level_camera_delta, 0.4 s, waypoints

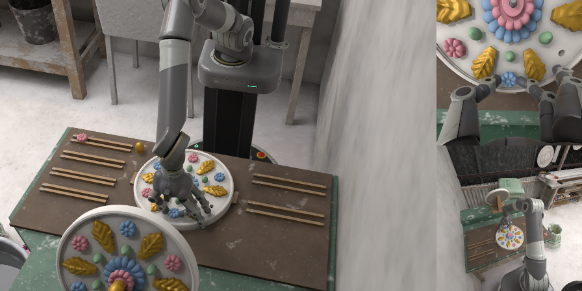R -83 1136 861, 1 100 0, 98 -1 -21, 29, tips 0 -28 176, 30 95 177, 0 24 178, -30 95 176. Camera 1959, 3 70 71, 100 -4 0

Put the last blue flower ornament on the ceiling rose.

R500500500500500500508t500496500i500500500m500505500r500500500
